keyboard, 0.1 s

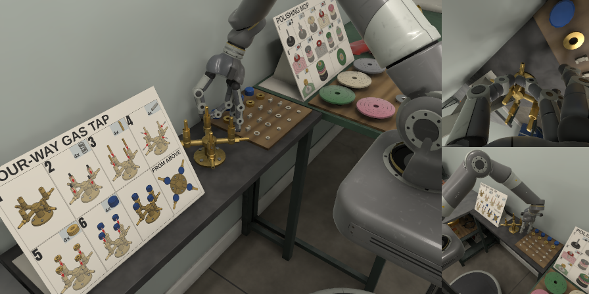R -41 630 987, -40 86 -31, 89 45 11, 0, tips 0 -13 176, 30 94 176, 0 10 178, -30 94 176. Base. Camera 727, 0 61 79, 100 0 0

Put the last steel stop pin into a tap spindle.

-
